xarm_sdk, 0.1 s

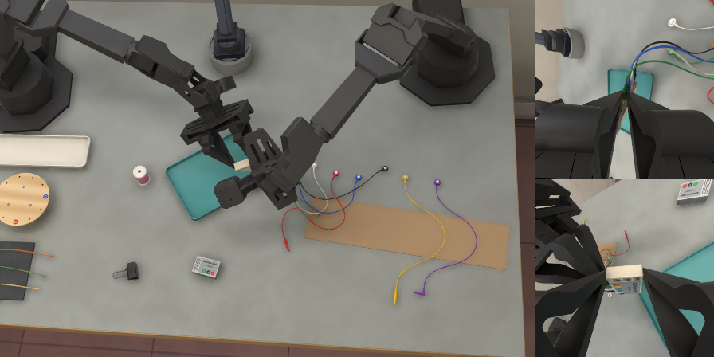R 333 35 139, 49 45 -75, 2 -87 -50, 39. L 336 76 129, -57 -22 -79, 71 36 -61, 4. Camera 1062 192 1541, -44 -7 -90, 2 100 -9
right.set_servo_cartesian([333.1, 34.7, 138.9, -146.4, -25.6, -14.4])
right.set_gripper_position(506)
left.set_servo_cartesian([336.4, 76.3, 129.0, -142.6, -2.8, 114.7])
left.set_gripper_position(56)

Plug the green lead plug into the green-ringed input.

right.set_servo_cartesian([332.9, 35.7, 139.5, -146.3, -25.6, -14.4])
right.set_gripper_position(451)
left.set_servo_cartesian([336.1, 77.3, 129.8, -142.8, -2.9, 114.7])
left.set_gripper_position(0)
